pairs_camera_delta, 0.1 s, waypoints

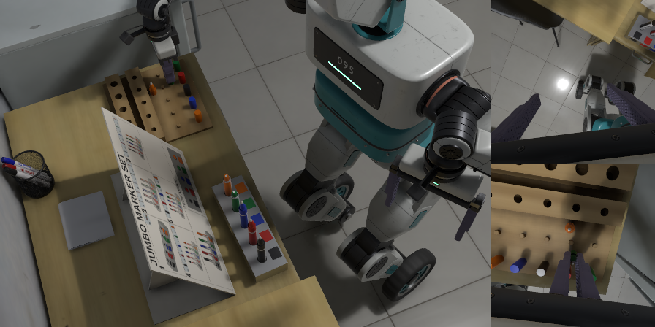R -209 -241 1794, 6 54 84, -35 -78 53, 11. L 333 97 1219, 6 54 84, -84 -43 33, 128. Base. Camera 1398, -6 -54 -84

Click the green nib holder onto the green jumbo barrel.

R: position x=+0 y=-2 z=-9 rotation rx=-0.1 ry=-0.4 rz=-0.3 grip=-11 | L: position x=-1 y=+0 z=+0 | base forward=+0 left=+0 turn_left=+0.0
